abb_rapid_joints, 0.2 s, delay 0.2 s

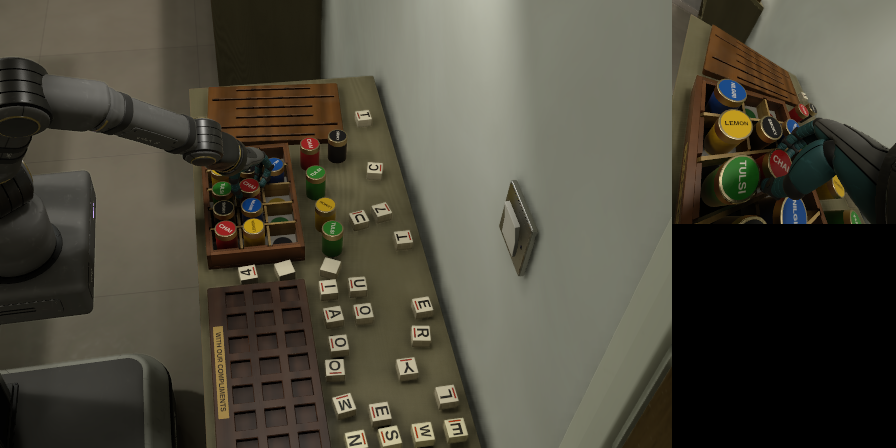R joints 53 25 59 123 7 14 -48, 467 83 63, 0 0 -100, 77 63 0, 37, tips 12 13 105, 18 63 106, 3 63 106. Torso joints 489. Base. Camera 409 -987 1139, 14 66 -74, 98 -17 3
MoveAbsJ [52.9,25.4,59.3,123.0,7.3,14.0,-48.0], vmax, fine, tool0;
g_MoveTo 37.5;
Set_thumb [12.4,13.0,104.6];
Set_index [17.9,63.2,105.7];
Set_middle [3.1,62.8,105.5];
Set_torso [488.8];
Set_base [0.0,0.0,0.0];

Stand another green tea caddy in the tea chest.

MoveAbsJ [46.4,25.2,54.8,114.3,5.6,20.4,-43.8], vmax, fine, tool0;
g_MoveTo 46.7;
Set_thumb [12.4,9.7,104.6];
Set_index [17.9,68.4,105.7];
Set_middle [3.1,68.9,105.5];
Set_base [0.0,-0.2,0.0];
